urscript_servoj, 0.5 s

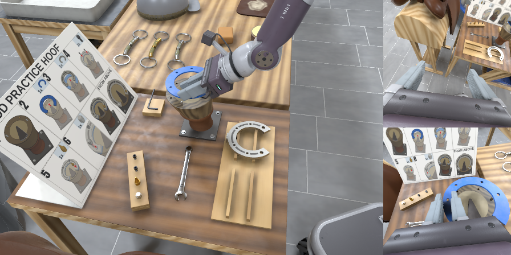R joints 10 59 17 83 -156 36 -11, 645 -342 182, 73 -37 -57, -44 -90 2, 21. L joints 28 -9 53 133 128 46 3, 358 202 297, 69 -28 -67, -37 -93 0, 94. Torso joints 865. Base. Camera 776 242 699, -16 -66 -74, -96 29 -5
servoj([0.1670, 1.0365, 0.3004, 1.4481, -2.7142, 0.6293, -0.1956]) # right
rq_move(198) # right
servoj([0.4893, -0.1496, 0.9181, 2.3185, 2.2295, 0.8069, 0.0581]) # left
rq_move(0) # left
set_torso([0.865])
set_base([0.000, 0.000, 0.0000])

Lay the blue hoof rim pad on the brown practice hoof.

servoj([0.1629, 1.0382, 0.3007, 1.4474, -2.7095, 0.6313, -0.1970]) # right
rq_move(255) # right
